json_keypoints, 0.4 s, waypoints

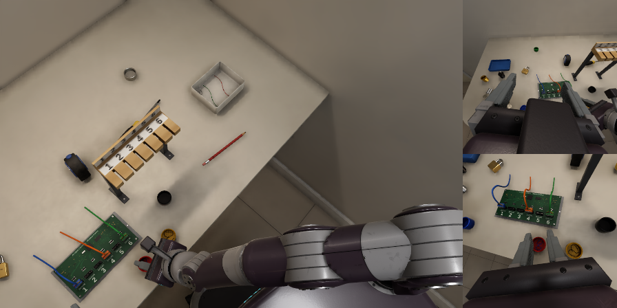R 353 219 84, 50 40 -77, 62 -79 -1, 29. L 293 401 315, 85 14 -50, 9 -99 -13, 94. Base. Camera 218 177 1025, 25 -29 -92, -54 -83 11
{"right": {"points": [293.3, 170.9, 175.9, 338.1, 238.0, 83.8, 368.4, 199.4, 83.5]}, "left": {"points": [190.8, 384.3, 375.6, 298.3, 345.0, 308.1, 288.3, 457.6, 322.9]}, "base": [0.0, 0.0, 0.000]}

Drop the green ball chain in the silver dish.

{"right": {"points": [314.7, 111.9, 207.7, 366.3, 180.5, 115.6, 400.5, 112.5, 115.6]}, "left": {"points": [190.6, 384.1, 375.9, 297.9, 344.9, 308.2, 287.9, 457.5, 323.1]}}
